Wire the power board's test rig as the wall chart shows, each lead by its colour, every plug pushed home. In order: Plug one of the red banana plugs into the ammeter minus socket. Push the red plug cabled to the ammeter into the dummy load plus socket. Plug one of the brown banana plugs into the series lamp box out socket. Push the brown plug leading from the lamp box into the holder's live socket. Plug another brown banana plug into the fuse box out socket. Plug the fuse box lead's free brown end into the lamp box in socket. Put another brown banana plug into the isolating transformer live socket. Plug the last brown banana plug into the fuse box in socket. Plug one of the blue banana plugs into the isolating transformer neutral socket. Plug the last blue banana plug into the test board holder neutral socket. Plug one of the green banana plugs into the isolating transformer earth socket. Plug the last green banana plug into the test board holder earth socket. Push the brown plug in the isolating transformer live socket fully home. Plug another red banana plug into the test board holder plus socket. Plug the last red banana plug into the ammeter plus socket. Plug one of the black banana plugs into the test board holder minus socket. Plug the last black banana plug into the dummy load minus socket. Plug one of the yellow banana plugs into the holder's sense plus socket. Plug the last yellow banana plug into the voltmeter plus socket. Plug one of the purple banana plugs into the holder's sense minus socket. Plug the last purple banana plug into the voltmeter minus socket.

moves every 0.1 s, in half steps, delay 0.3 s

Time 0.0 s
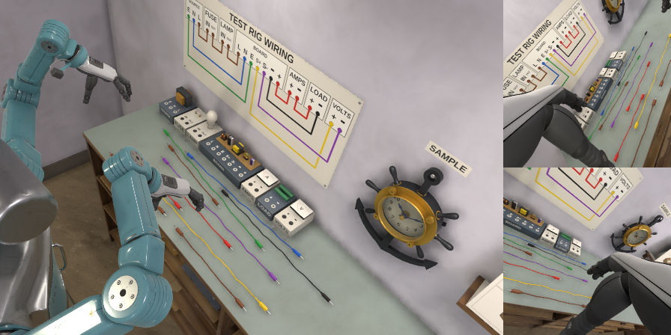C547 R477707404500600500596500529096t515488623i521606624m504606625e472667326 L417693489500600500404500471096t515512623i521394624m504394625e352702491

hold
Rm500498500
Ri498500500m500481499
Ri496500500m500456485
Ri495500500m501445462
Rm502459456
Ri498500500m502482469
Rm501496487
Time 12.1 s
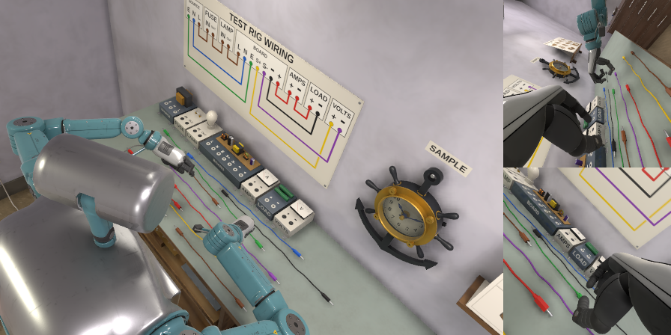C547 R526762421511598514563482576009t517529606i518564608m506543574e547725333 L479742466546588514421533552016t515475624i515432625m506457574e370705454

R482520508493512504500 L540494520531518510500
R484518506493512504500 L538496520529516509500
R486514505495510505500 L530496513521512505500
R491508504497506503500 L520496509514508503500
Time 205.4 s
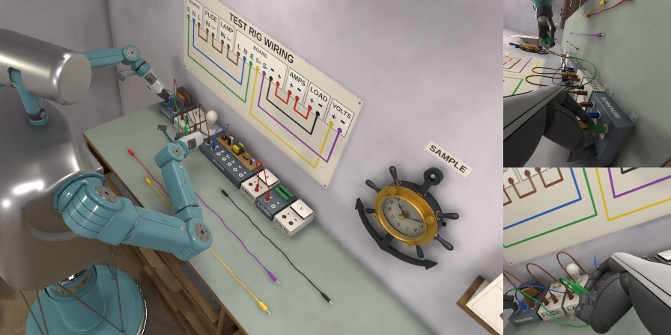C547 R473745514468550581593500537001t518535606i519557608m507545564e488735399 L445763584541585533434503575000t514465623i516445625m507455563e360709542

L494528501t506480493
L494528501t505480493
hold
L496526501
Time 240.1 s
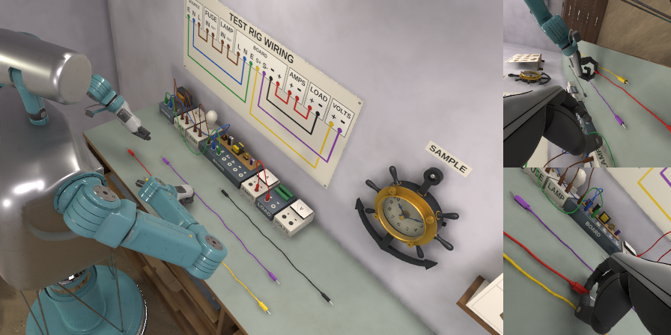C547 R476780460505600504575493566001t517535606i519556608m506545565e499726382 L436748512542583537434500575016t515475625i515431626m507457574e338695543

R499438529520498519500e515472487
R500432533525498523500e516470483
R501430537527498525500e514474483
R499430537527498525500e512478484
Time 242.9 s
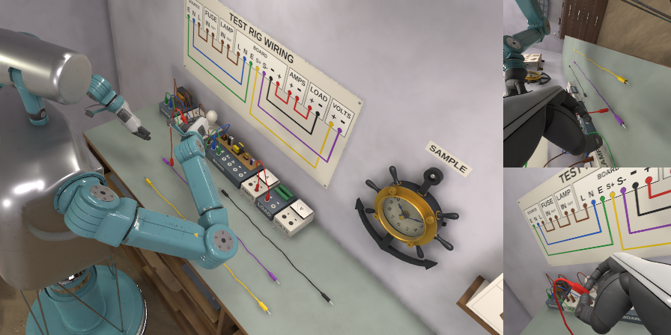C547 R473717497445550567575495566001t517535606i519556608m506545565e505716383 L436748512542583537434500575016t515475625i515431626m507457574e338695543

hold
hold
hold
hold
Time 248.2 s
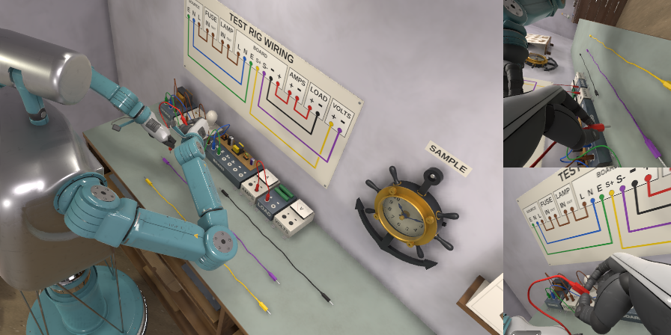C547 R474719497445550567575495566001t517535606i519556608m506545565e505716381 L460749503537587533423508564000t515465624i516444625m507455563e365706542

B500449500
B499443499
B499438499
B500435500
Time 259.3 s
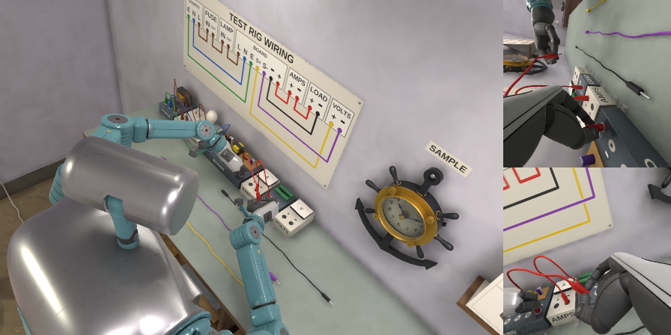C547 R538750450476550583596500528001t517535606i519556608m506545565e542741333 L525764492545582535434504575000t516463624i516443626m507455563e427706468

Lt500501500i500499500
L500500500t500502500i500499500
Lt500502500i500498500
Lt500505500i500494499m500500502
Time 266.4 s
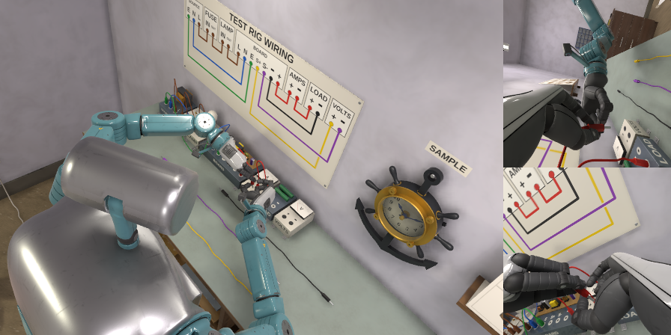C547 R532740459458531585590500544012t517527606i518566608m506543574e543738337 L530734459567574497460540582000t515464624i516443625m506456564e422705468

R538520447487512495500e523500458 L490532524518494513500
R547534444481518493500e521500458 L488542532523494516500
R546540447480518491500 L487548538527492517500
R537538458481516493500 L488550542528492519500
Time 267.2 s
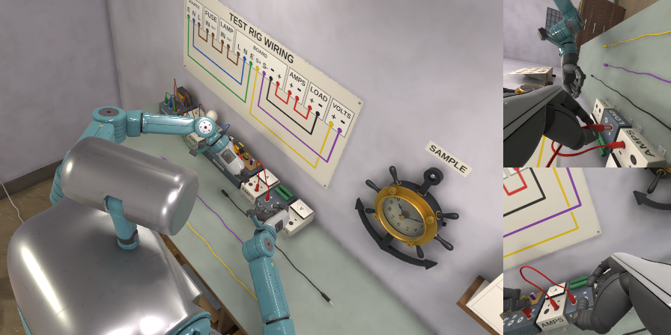C547 R546749441474548584596500530012t517527606i518566608m506543574e549739323 L527747470553582521449510586000t515464624i516443625m506456564e422702469

R500500500 L528522529
R500498500500500500500 L529518526
L524514520
R500500500 L515510514
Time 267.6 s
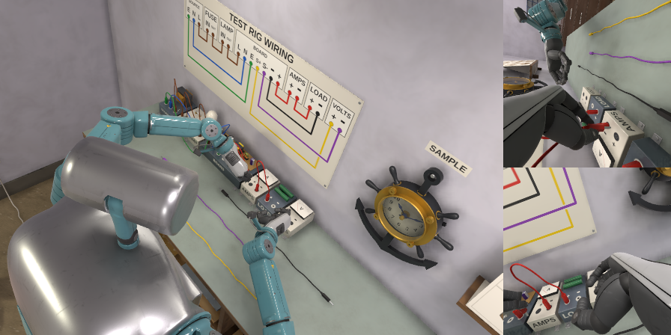C547 R547750440476550583596500528012t517527606i518566608m506543574e549739322 L530754478548583530447500585000t515464624i516443625m506456564e427701469

L508506508
hold
hold
hold
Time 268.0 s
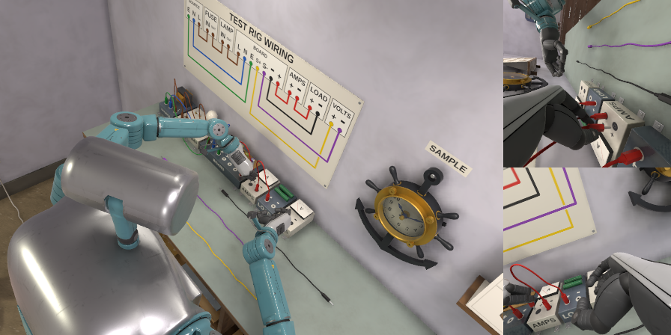C547 R547750440476550583596500528012t517527606i518566608m506543574e549739322 L534757482548583530447500585000t515464624i516443625m506456564e434704468

L500502502494500499500
L499506504487500495500
L499510504483500492500
L497512503485500492500t503488496m500499499
L498512501491500494500
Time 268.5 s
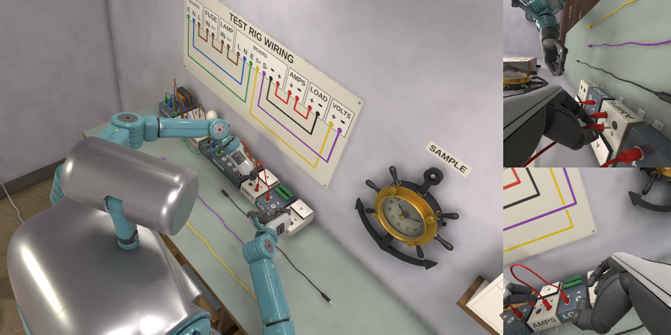C547 R547750440476550583596500528012t517527606i518566608m506543574e549739322 L534757482548583529447502585000t515464624i516443625m506456564e435704467

L500512500
L500510500
L500508498
hold
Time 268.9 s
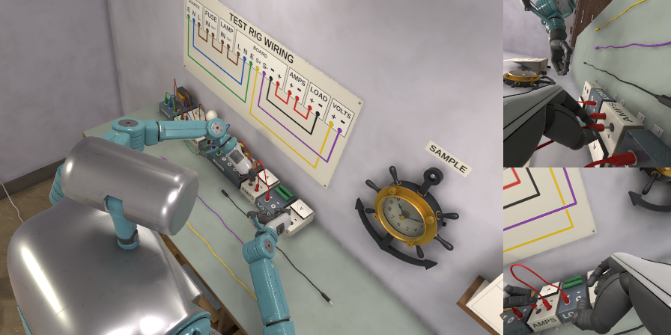C547 R547750440476550583596500528012t517527606i518566608m506543574e549739322 L534760482552583520447513584000t515464624i516443625m506455563e435708466

hold
hold
L500504502498500501500t503481493i503518492
L500504502496500501500t504477491i504522490
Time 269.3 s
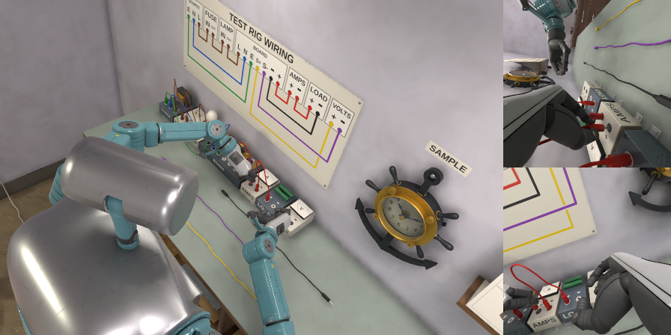C547 R547750440476550583596500528012t517527606i518566608m506543574e549739322 L534761482553582520447513584000t515464624i516443625m506455563e435709466

hold
hold
L500506502
L500510502
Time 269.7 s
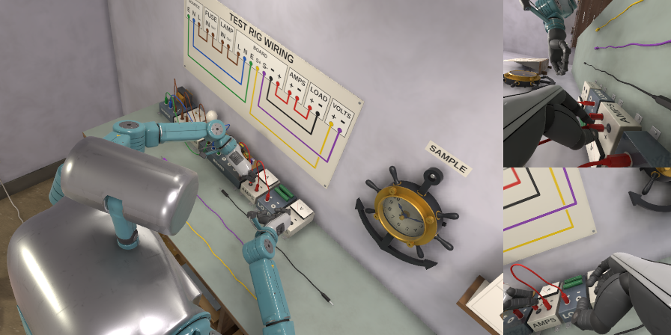C547 R547750440476550583596500528012t517527606i518566608m506543574e549739322 L534761482553583519447514584000t514463624i516443625m506455563e436709465

L498516501
L495520503
L495522503
L495524503
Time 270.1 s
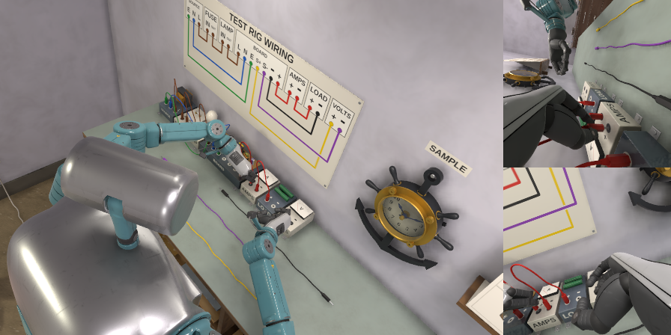C547 R547750440476550583596500528012t517527606i518566608m506543574e549739322 L534761482553583519447515584000t514463624i517443625m506455563e436710465

L495526505
L494526507t507478491
L494524507
hold
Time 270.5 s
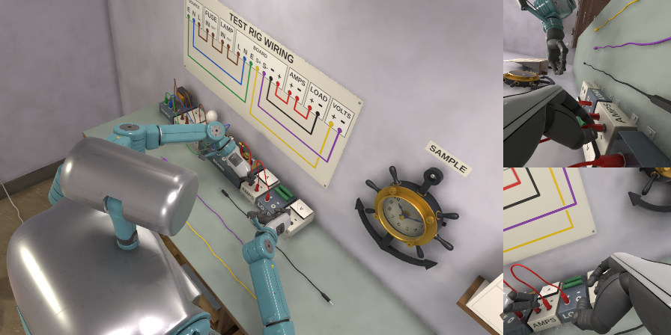C547 R547750439476550583596500528012t517527606i518566608m506543574e549739322 L534763482553582519448515584000t513462624i517443625m506455563e436711465

hold
L497518503t509480492
L499518504
L500518502
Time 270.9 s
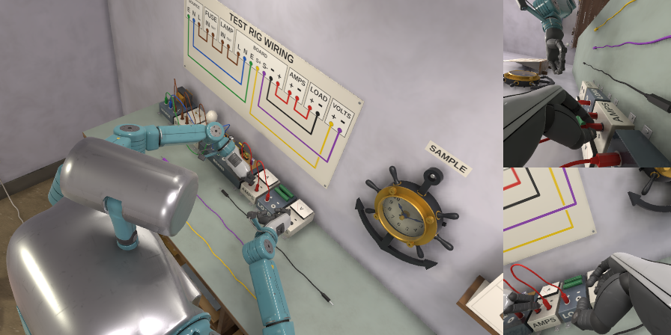C547 R547750439476550583596500528012t517527606i518566608m506543574e549739322 L533764483554582518448515584000t512461623i517441625m506455563e437712464

L496518499
hold
L494518501
L492518500
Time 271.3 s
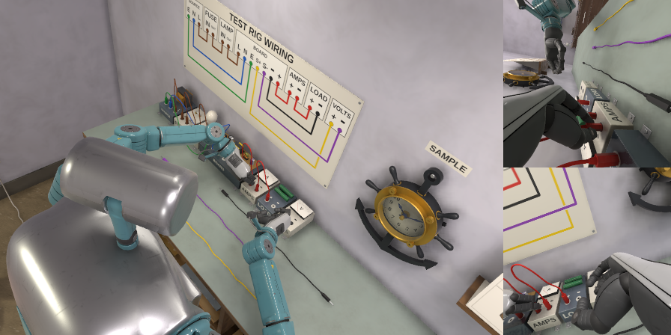C547 R547750439476550583596500528012t517527606i518566608m506543574e549739322 L534765483553582519448515584000t513461623i517442625m506455563e437712464

L491518502t510480492
L491518504
L493520504
L492520506
L493520504
L495520503
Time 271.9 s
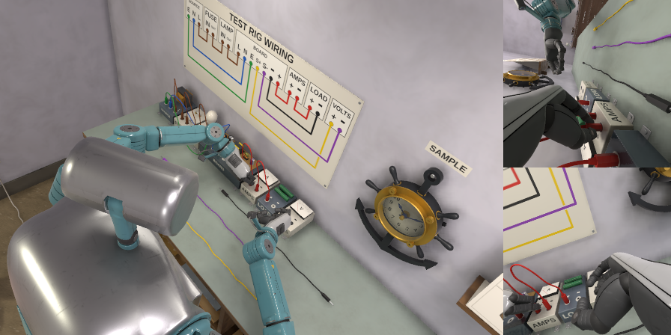C547 R547750439476550583596500528012t517527606i518566608m506543574e549739322 L533765483554582519448515584000t512461623i517441625m506455563e436712464

Lt511481492
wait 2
L496514501e501494502
L498506501
L500500500
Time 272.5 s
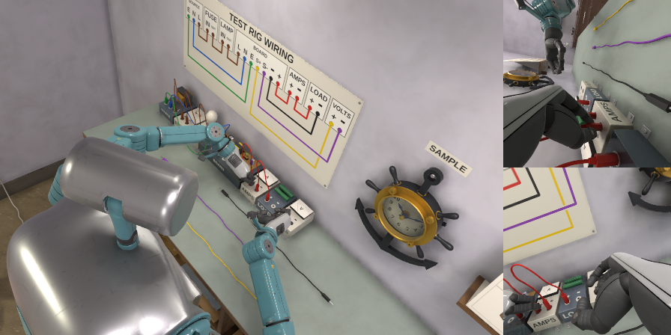C547 R547750439476550583596500528012t517527606i518566608m506543574e549739322 L534765483554582519448515584000t513460623i517441626m506455563e437712464

L500496500
L500496500t511480492i503525489
L500496500
hold
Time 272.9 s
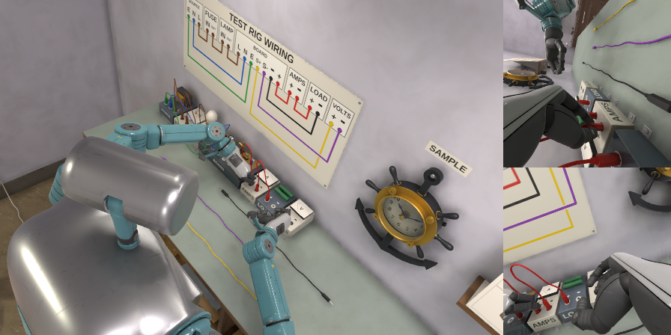C547 R547750440476550583596500528012t517527606i518566608m506543574e549739322 L534764483553583519447515584000t514461623i517441625m506455563e437711465

hold
R509502490497498497500t500501500i500499500 Lt508483494i502518493
R520502478491496494500t500503499i500497499 Lt502494498i500506498
R534502461484494490500t500502500i500499500e543468469 Lt500501500i499500500
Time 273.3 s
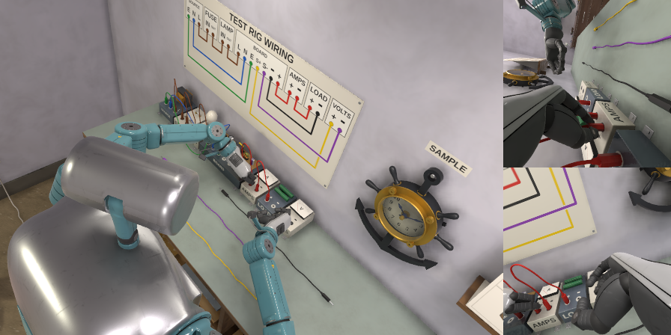C547 R547750440476550583596500528012t517527606i518566608m506543574e549739322 L534764483552583519447514584000t515462624i518442625m506455563e437710465

R546504447477490486500t500504499i500496499m500500499 L500500500t500501500i499499500
R556504438473488483500t500500501i499500500m500501500 Lt501502500i500499500
R559506434471488483500t500499500i500501500 L500500500t501502500i500498500
R560506432471488483500m500500501 L496494499t501507500i500495499m500500502
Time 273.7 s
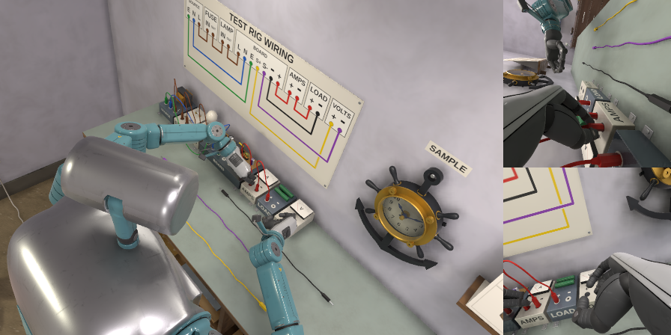C547 R552750433476558578595497532009t517529606i518564608m506543574e554736319 L534764483552583519447514584001t514464624i517440626m506455563e437710465

R559506434471488483500e541444452 L490488498t500510500i499491499m500501505
R559506434471488483500e536442455 L484476496i499493500m500500506
R559508436471488483500e529448458 L478466490i499496500m500500506
R555514437471488483500e520456462 L473458477i499500500m500500505
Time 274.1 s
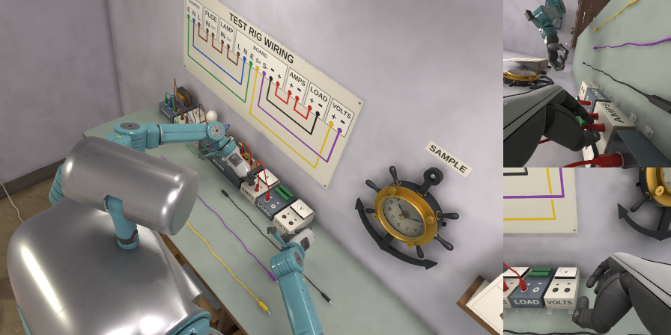C547 R565752419478576562591492541010t517529606i518565608m506544574e564726308 L533763482552583519447515584007t515468624i517437625m506455564e436710465

R552520439471488483500 L468456463500498502500i499500500m500501504
R551524443472488481500 L466454444501498502500m500501504
R548532446471488483500 L467458426502498500500m500500502
R547534450471488483500 L465464415504496501500m500500501
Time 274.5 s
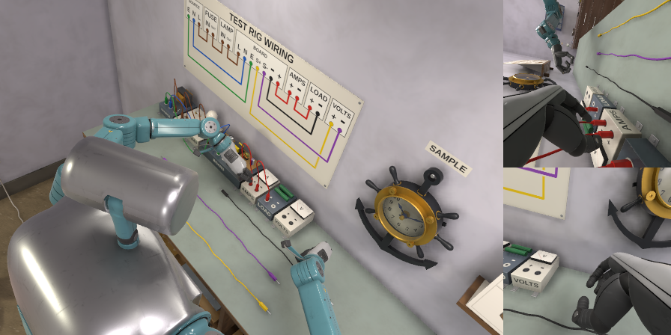C547 R577755404485589543586490551010t517529606i518565608m506543574e570715299 L528756479552583519447514584016t515475624i516432625m507455571e429707467

R548536448471488483500 L464474411505492503500
R545534449472490481500 L465488409511488507500
R540532454475490484500 L468502412512484509500
R531526466481492487500 L476506430511484507500
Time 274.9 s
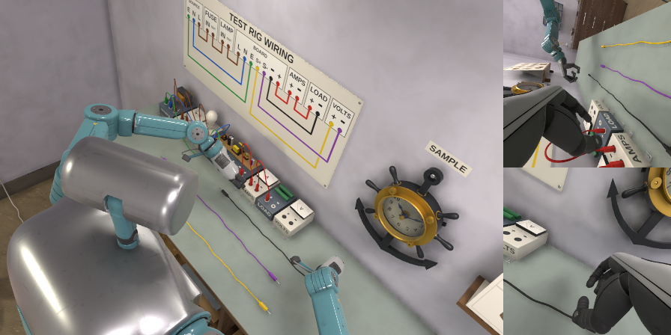C547 R588762392494597522579491560010t517529606i518565608m506543574e571710293 L521747464550583524444511582016t515475624i515431625m507456574e416700469

R520516476487496493500e503490497 L484506455507488504500e502498500
R511508488493498496500 L493504480
hold
hold
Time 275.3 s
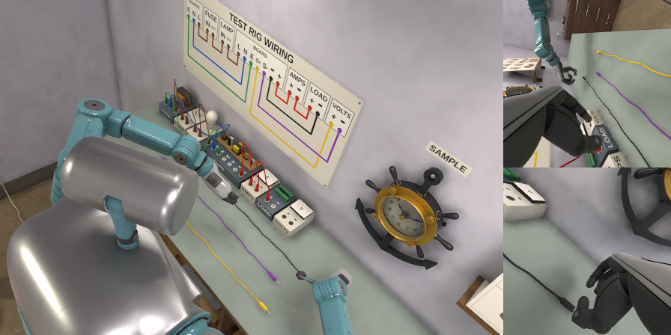C547 R596768383503600506575493566010t517529606i518565608m506543574e572708291 L514747448543583536435501576016t515475624i515431625m507456574e411696469

hold
hold
hold
R498516500
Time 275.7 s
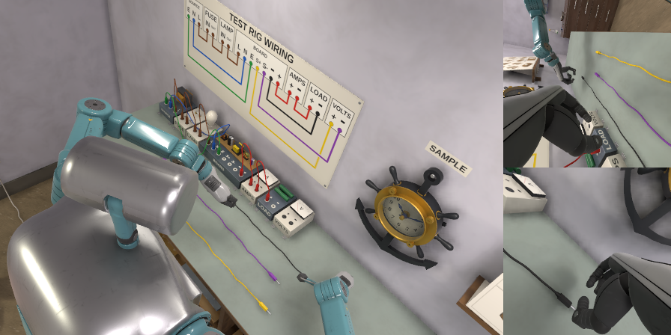C547 R597769382504600504574494567010t517529606i518565608m506543574e572707291 L514748446542583537434500575016t515475624i515431625m507456574e411696469

R498534500
R498548500500502500500
R500552500
R498542500
R500528498
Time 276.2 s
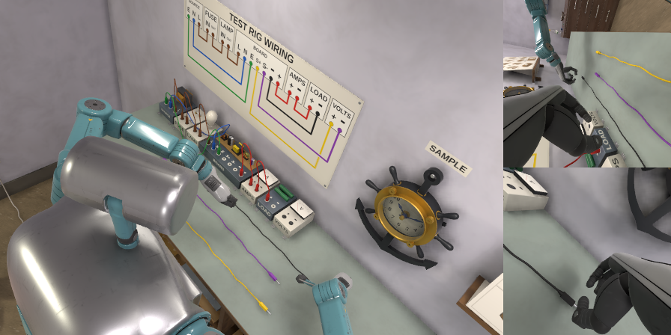C547 R596772382504600504574494567010t517529606i518565608m506543574e571709292 L514748446542583537434500575016t515475624i515431625m507456574e412696469

R502518500
R500514500
L500500500
hold
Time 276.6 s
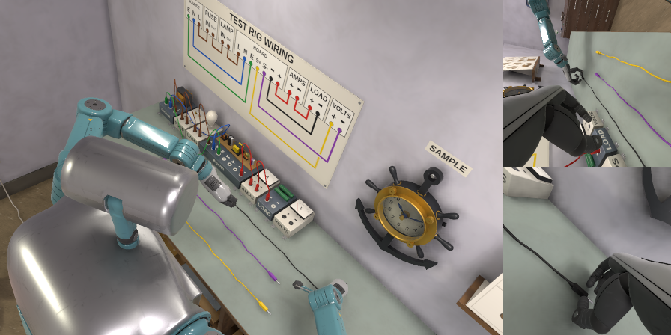C547 R596781381504600504575494566010t517529606i518565608m506543574e570713293 L514748446542583537434500575016t515475624i515431625m507456574e412696469

Rt500500501
hold
Rt500502501i500497500
R500504500t500504500i500495500
Rt500504500
Ri500495500
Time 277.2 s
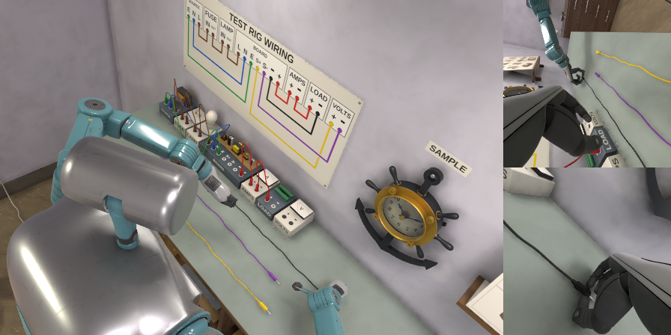C547 R596783381504600504575494566010t517529606i518565608m506543574e570714293 L514748446542583537434500575016t515475624i515431625m507456574e412696469

Rt501503501i501495500
Ri501495500
Rt500498500i500499499
Rt500500499i500498498m500500498
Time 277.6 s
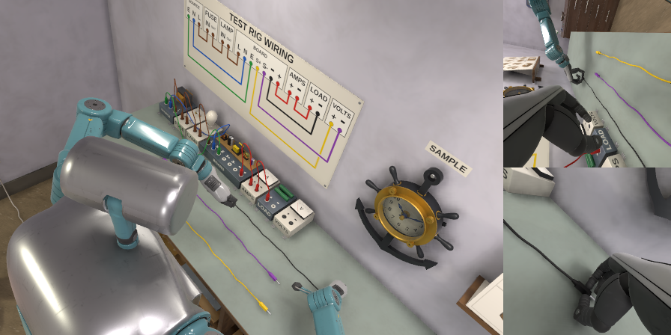C547 R596783381504600504575494566004t517533606i518559608m506543574e570714293 L514748446542583537434500575016t515475624i515431625m507456574e412696469

Rt500502499m500500497
Ri501497499m500500497
Rm500500497
Rt501502499i501496499m500500497
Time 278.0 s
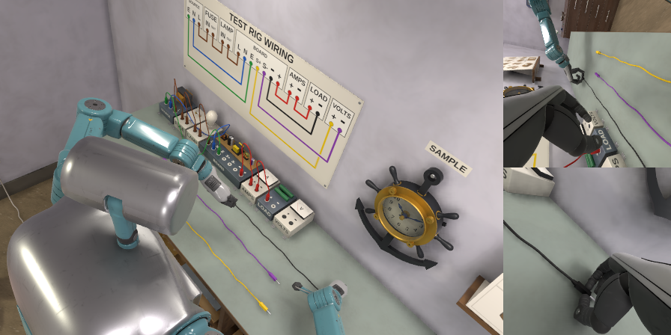C547 R596783382504600504575494566003t517533605i518557607m507543573e570714293 L514748446542583537434500575016t515475624i515431625m507456574e412696469

Rm500500497
R500502500m500500497
R500500500
R500496500m500500497
R500490500
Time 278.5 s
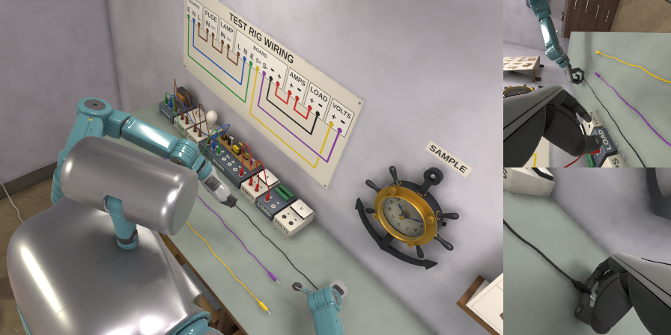C547 R596783381504600504575494566001t518534605i519557608m507543569e570714293 L514748446542583537434500575016t515475624i515431625m507456574e412696469

R500484500
R500480500t500503499i500496498m500501499
R499476504
R494466509503500503500
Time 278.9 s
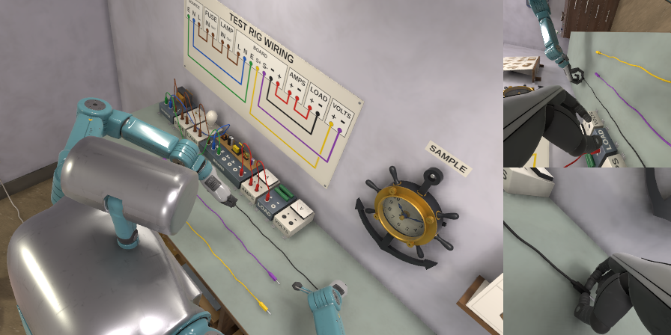C547 R596782381504600504575494566001t518534605i519557608m507543565e570714293 L514748446542583537434500575016t515475624i515431625m507456574e412696469

R486452515506502508500e509478498
R477436525509502513500e512474503
R469424536513500515500e511474507
R463416540514500518500
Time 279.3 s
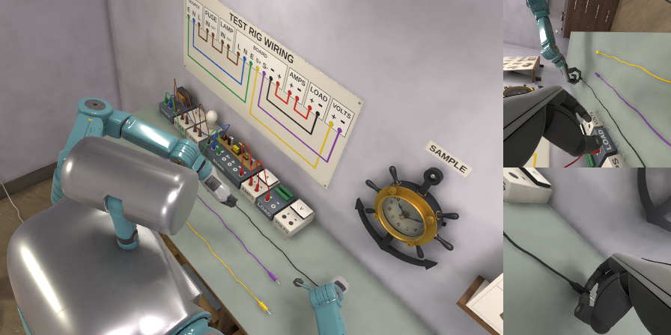C547 R596776382504600505575494566001t518534606i519556608m507544564e571712292 L514748446542583537434500575016t515475624i515431625m507456574e412696469

R463410542516500520500
R463410542516502520500
R463410542516502520500
R463412542516500520500
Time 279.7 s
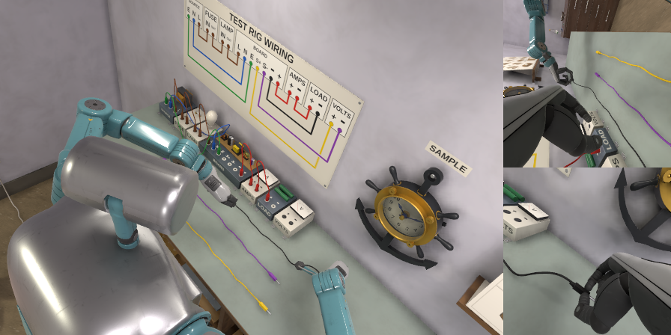C547 R589761389493599514576496565001t518534606i519556608m507544564e573706293 L514747447542583537434500575016t515475624i515431625m507456574e412696469

R461412542516500520500e510472527
R462410544516500520500
R463412542516502518500
R460414544516502518500
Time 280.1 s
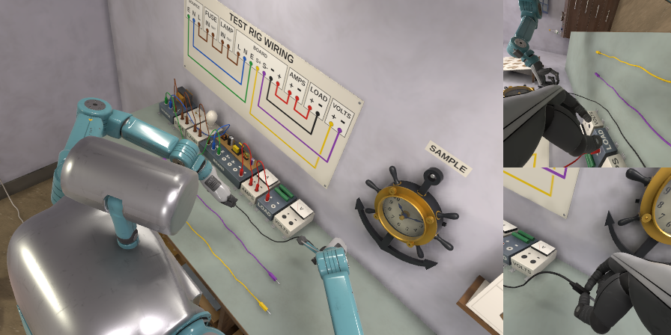C547 R581742399479595525577500564001t518534606i519556608m507544564e574702297 L514748446542583537434500575016t515475624i515431625m507456574e412696469

R460416546516500520500
R457418549516500520500
R454424553516502520500
R452426554518502521500
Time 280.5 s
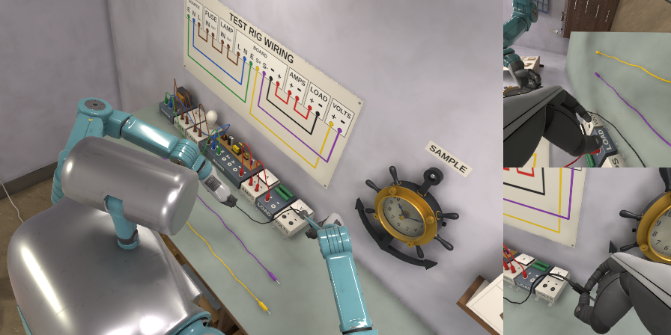C547 R572722408467587536577503564001t518534606i519556608m507544564e576697304 L514748446542583537434500575016t515475624i515431625m507456574e412696469

R449428556518500521500
R449428556518500521500e493482554
R449430557518502521500e491480553
R449430557518502521500
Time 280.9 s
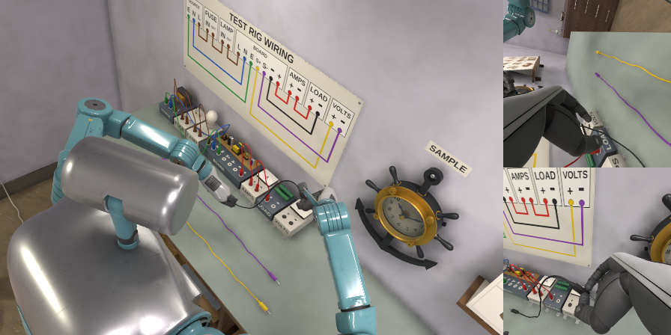C547 R562705420455576546577507564001t518534606i519556608m507544564e576695314 L514748446542583537434500575016t515475624i515431625m507456574e412696469

R449430556518500521500
R455432549514500518500
R463438540513502515500
R474444529510502511500
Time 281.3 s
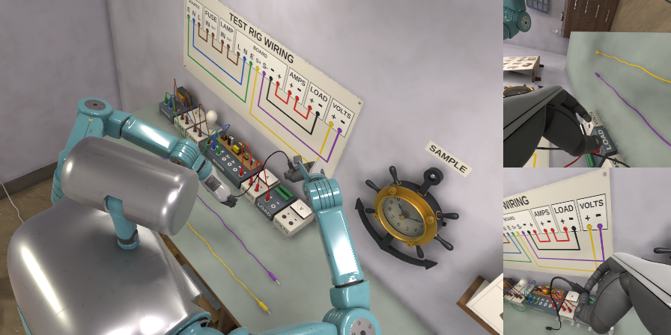C547 R551690432444562555576511564001t518534606i519556608m507544564e574691326 L514748446542583537434500575016t515475624i515431625m507456574e412696469

R486450515
R494460507501500502500
R498472501
R500482500502500500500
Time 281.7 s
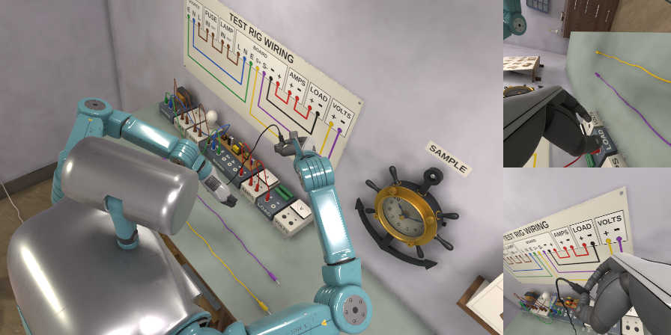C547 R542676441438551560575514565001t518534606i519556608m507544564e571687336 L514748446542583537434500575016t515475624i515431625m507456574e412696469

R500490498
R500496500
hold
hold
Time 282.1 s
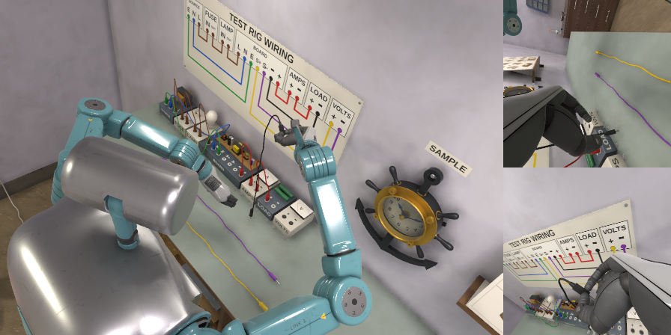C547 R541669442438549561574514565001t518534606i519556608m507544564e570684338 L514748446542583537434500575016t515475624i515431625m507456574e412696469

hold
hold
hold
hold
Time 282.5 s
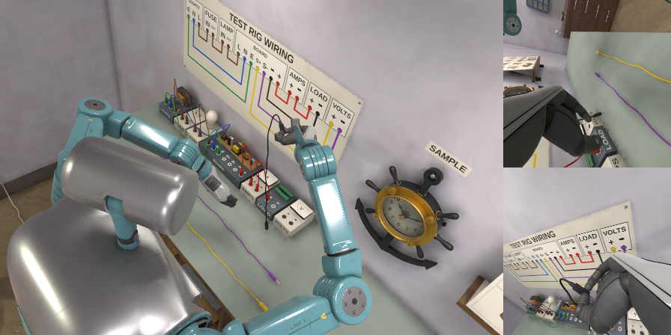C547 R541668442438549561574514565001t518534606i519556608m507544564e570683338 L514748446542583537434500575016t515475624i515431625m507456574e412696469

hold
hold
Rt499503498i501497499
hold
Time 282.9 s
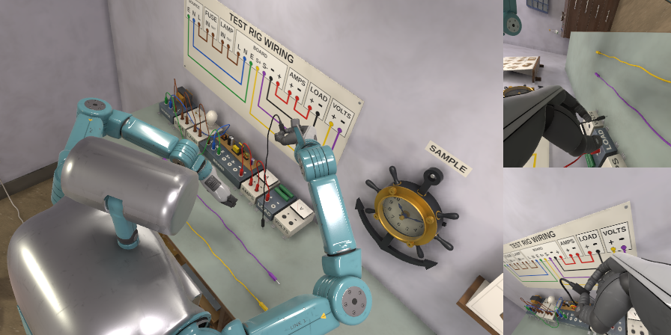C547 R541669442438549561574514565001t518534606i519556608m507544564e570683338 L514748446542583537434500575016t515475624i515431625m507456574e412696469

hold
hold
hold
hold
